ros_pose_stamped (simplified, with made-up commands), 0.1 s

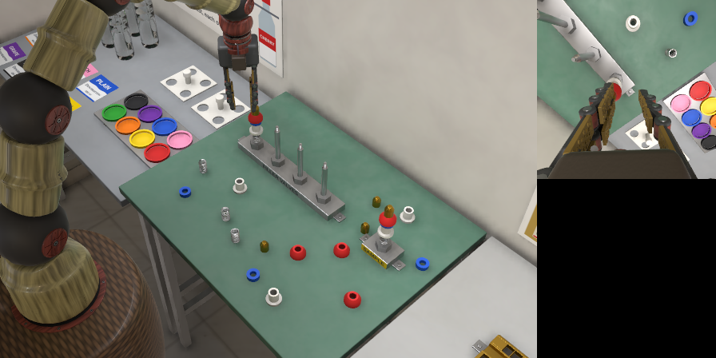R 643 184 188, 1 0 -100, -79 61 -1, 37. Base. Camera -88 -809 1203, 43 53 -73, 76 -65 -3
pose: {position: {x: 0.6426, y: 0.1836, z: 0.1882}, orientation: {x: -0.443, y: 0.897, z: -0.002, w: 0.004}}
gripper: {position: 0.0371}
base: {forward: 0.0000, left: 0.0000, turn_left: 0.000}

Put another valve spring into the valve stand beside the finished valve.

pose: {position: {x: 0.6086, y: 0.1917, z: 0.1787}, orientation: {x: -0.626, y: 0.780, z: -0.001, w: 0.004}}
